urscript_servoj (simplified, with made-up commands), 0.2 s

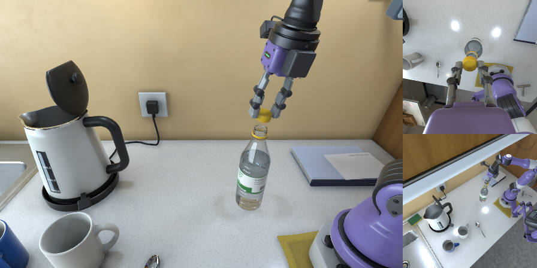R joints -1 -21 111 -1 80 -144, 226 4 254, 18 0 -98, -55 -83 -11, 30. Camera 63 337 427, 59 -60 -54, -71 -70 0
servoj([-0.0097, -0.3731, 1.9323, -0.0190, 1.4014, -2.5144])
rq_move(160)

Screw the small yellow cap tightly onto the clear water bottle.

servoj([-0.0145, -0.3737, 1.9327, -0.0060, 1.4017, -2.5234])
rq_move(191)
